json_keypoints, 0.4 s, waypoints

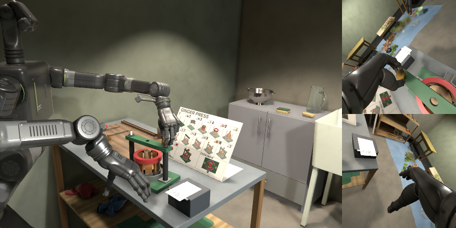R 402 -404 990, 0 0 -100, 99 -17 0, 96, tips 15 -12 123, 21 106 124, 4 106 125, -13 107 122, -28 104 102. L 556 -57 1004, 0 0 -100, -29 96 0, 25, tips 15 -26 124, 24 -67 125, 7 -66 125, -10 -41 57, -21 -41 52. Base. Camera 435 -1117 1434, 13 95 -28, 99 -13 1
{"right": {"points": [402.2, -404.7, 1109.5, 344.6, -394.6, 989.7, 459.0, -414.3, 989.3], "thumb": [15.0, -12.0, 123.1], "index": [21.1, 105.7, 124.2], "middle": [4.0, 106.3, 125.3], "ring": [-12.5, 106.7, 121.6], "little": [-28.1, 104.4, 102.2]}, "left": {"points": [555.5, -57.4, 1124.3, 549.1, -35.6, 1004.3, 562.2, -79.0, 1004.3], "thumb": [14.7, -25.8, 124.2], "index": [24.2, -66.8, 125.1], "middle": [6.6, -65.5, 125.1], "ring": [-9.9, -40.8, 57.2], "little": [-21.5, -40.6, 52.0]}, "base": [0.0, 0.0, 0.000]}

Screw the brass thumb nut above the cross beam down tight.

{"right": {"thumb": [14.9, -12.0, 123.1]}, "left": {"points": [555.1, -58.1, 1123.8, 559.0, -43.2, 1003.9, 550.9, -72.7, 1003.8], "thumb": [16.8, -43.5, 119.3], "index": [22.7, -57.0, 122.3], "middle": [6.3, -55.9, 121.3], "ring": [-9.9, -41.8, 56.2], "little": [-21.5, -41.6, 51.0]}, "base": [0.0, -0.1, 0.000]}
